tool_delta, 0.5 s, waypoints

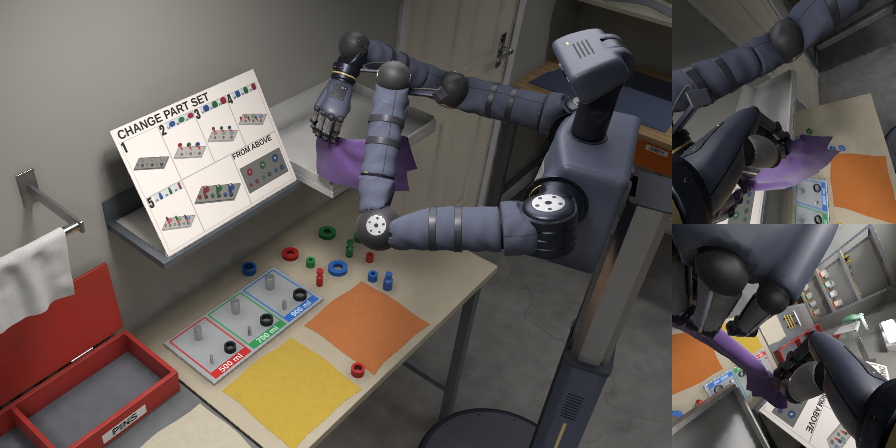R 26 883 1456, -19 98 5, -22 0 -98, 0, tips 15 32 124, 21 44 124, 4 44 124, -12 47 121, -28 49 109. L 172 856 1438, -6 100 1, -22 0 -98, 0, tips 15 -48 122, 22 -55 126, 4 -43 123, -12 -47 122, -28 -49 109. Base. Camera 1431, 3 62 79, 100 -4 0

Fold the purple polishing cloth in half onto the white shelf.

R494494505499501500500t501517495i499493497m500498499r500500500l501500500 L494495504499501501500t505468480i497523488m500507495l500500500 B582491363
